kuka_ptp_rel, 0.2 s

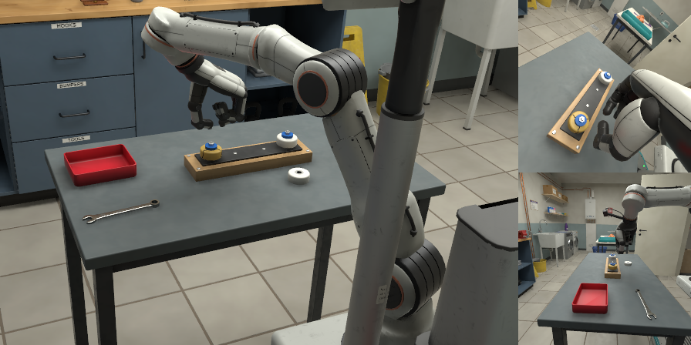R joints -26 27 70 -74 116 72, 652 133 130, 2 0 -100, 10 -99 0, 3, tips 24 49 155, 25 85 157, 9 62 106, -14 57 94, -30 55 85. Torso joints 376. Camera -654 622 791, 79 -37 -49, -39 -92 6

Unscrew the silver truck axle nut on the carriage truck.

PTP_REL {A1 -0.24, A2 1.71, A3 -1.26, A4 -0.29, A5 0.97, A6 -0.14}
GRIP(3.6)
